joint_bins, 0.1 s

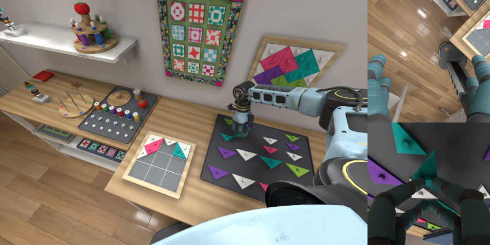R joints 69 65 -95 80 -93 84 -85, 398 -439 84, -33 -7 -94, 18 -98 0, 7, tips 18 -12 131, 19 11 132, -19 6 130, -19 -6 130. L joints 149 46 -131 64 -58 112 -80, 472 390 553, 0 0 -100, 0 -100 0, 112, tips 19 66 131, 19 -66 131, -19 -66 131, -19 66 131. Torso joints 812. Base. Head -21 52. Camera 124 -28 685, 57 -22 -79, -36 -93 0

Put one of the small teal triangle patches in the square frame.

127 122 130 131 131 128 149 0 128 128 128 128 128 128 128 128 128 128 128 128 128 128 128 128 128 128 128 255 128 128 128 128 128 128 128 128 128 128 128 128 128 128 128 128 128 128
